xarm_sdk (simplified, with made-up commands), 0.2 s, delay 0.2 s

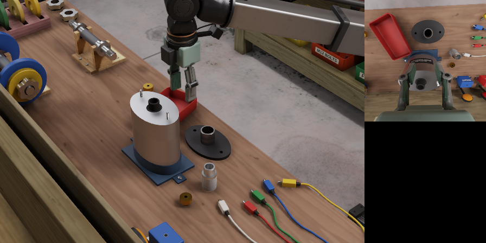R 826 -417 189, 0 0 -100, 0 100 0, 46. Camera 1491 504 1011, -45 -63 -63, -80 60 -2
arm.set_servo_cartesian([826.2, -417.2, 189.2, 179.8, 0.1, -179.9])
arm.set_gripper_position(405)

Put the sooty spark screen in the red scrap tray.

arm.set_servo_cartesian([895.4, -432.5, 210.6, 179.8, 0.2, -180.0])
